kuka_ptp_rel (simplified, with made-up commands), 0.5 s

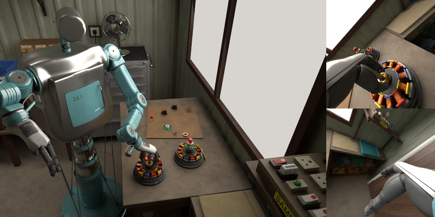R joints 59 65 -20 115 69 -99 31, 451 -375 437, 0 0 -100, 100 0 0, 96, tips 15 -12 123, 21 106 124, 4 106 125. L joints 41 5 -63 80 -1 -107 104, 469 79 82, 0 0 -100, -62 -78 0, 29, tips 16 -26 124, 24 -69 125, 6 -70 125. Torso joints 408. Base. Camera 1038 -567 960, -51 67 -54, 79 62 2

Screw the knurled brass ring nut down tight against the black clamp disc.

R: PTP_REL {A1 -0.13, A2 0.00, A3 -0.03, A4 -0.09, A5 -0.07, A6 0.14, A7 -0.07}
L: PTP_REL {A1 3.68, A2 21.22, A3 -8.66, A4 16.34, A5 15.55, A6 36.55, A7 -40.36}
L: GRIP(13.3)
L: SET_thumb({thumb_x -0.1, thumb_y -8.4, thumb_z -3.3})
L: SET_index({index_x -0.7, index_y 4.5, index_z -2.0})
L: SET_middle({middle_x 0.0, middle_y 5.1, middle_z -1.9})
